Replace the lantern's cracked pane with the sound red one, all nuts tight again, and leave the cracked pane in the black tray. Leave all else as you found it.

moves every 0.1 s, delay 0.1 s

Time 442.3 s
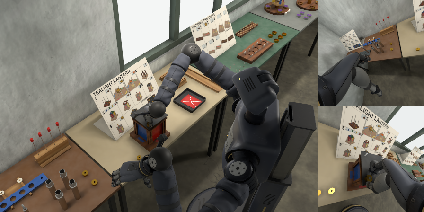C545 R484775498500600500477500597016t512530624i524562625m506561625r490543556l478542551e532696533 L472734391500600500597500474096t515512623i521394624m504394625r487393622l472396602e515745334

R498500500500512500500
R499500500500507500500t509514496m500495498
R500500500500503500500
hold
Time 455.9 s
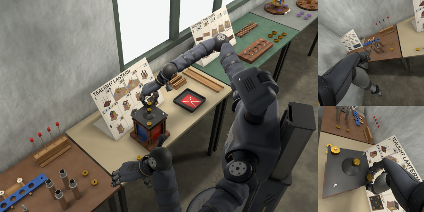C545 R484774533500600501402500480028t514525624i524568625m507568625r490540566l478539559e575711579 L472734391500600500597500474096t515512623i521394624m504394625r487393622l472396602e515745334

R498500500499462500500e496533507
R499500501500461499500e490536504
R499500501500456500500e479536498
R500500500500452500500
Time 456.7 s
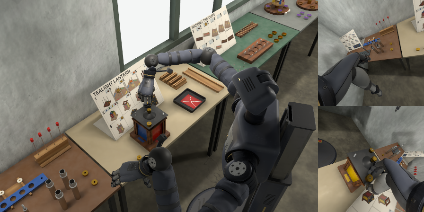C545 R483774533500600500474500404028t514525624i524568625m507568625r490540566l478540559e562731577 L472734391500600500597500474096t515512623i521394624m504394625r487393622l472396602e515745334

hold
R500499501
hold
Rt501504500i500496500m500495500
R500500500500501500500
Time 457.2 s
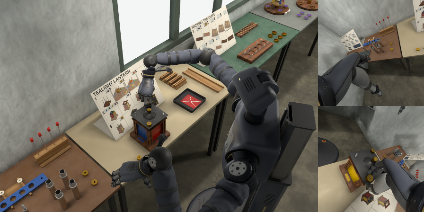C545 R483774533500600500479500402028t514525624i524568625m507568625r490540566l478540559e560731577 L472734391500600500597500474096t515512623i521394624m504394625r487393622l472396602e515745334

Rt500504500i500496500m500495500
R500500500500502500500t500503500i500496500m500499499
R500500501500503500500t500503500i500501500
R500500501500505500500t500501500i500499500m500498499
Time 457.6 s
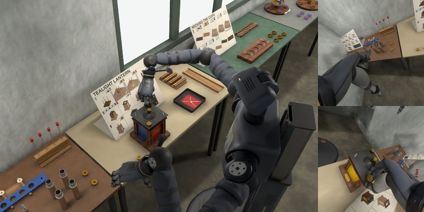C545 R483774533500600500478500402020t515529624i524564625m507564626r490540566l478540559e561731577 L472734390500600500597500474096t515512623i521394624m504394625r487393622l472396602e515745334

R500500500500509500500t501506499i499497499m499495499r500500498l501500499
R501500500500517500500t501510497i499493498m499493498r500500497l501500497
R500500500500527500500t501511497m499493498
R501500501500538500500t501512497i499494499m500493498r500500497e526489510
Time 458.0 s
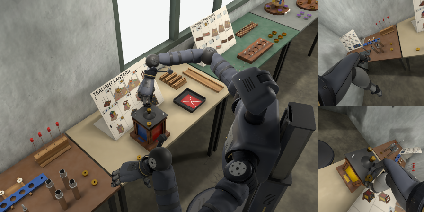C545 R483774533500600500467500405019t515530624i524564625m506563625r490540565l479540559e564731578 L472734391500600500597500474096t515512623i521394624m504394625r487393622l472396602e515745334

R501500501500544500500r500500497l500500498
R501500500500544500500i499493498l500500498
R500500500500543500500r500500497l500501498
R500500500500542501500
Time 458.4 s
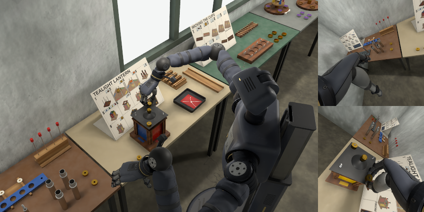C545 R483774533501600500417501444017t515531624i524564626m506562625r490540561l479540555e574726582 L472734390500600500597500474096t515512623i521394624m504394625r487393622l472396602e515745334

R500500500500542501500i499494498r500501497l500501498
R500500500500542500500
R500501500500546499500
R500501500500550500500r500501498l500501498
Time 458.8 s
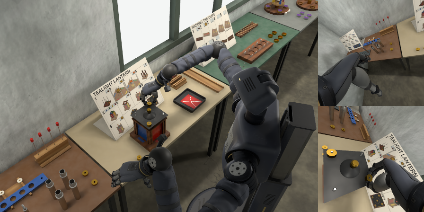C545 R483774533500600500400500503017t515531624i524563625m506562625r490541558l478541553e573723581 L472734391500600500597500474096t515512623i521394624m504394625r487393622l472396602e515745334

R499500501500552500500
R499500501500554500500
R499501501501555499500t502512496m500495498r499502499e456492472
R499501501501555499500e458489468
